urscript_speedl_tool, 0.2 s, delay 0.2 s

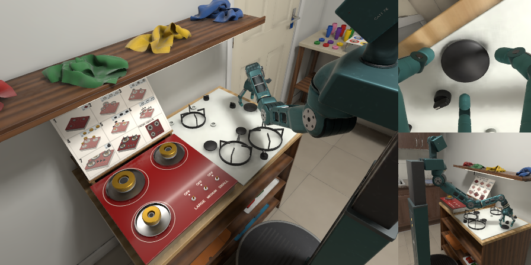R 245 782 1097, 0 100 0, -29 0 -96, 89, tips 0 -53 153, 46 27 152, -46 26 153. Base. Camera 834, -4 67 74, 100 6 0

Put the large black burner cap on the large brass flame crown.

speedl(in_tool([0.000, 0.002, 0.034, 0.00, 0.00, 0.00]), a=5)
rq_move(100)
set_thumb([0.000, 0.000, 0.000])
set_index([0.000, 0.000, 0.000])
set_middle([0.000, 0.000, 0.000])
set_base([0.000, 0.000, 0.00])
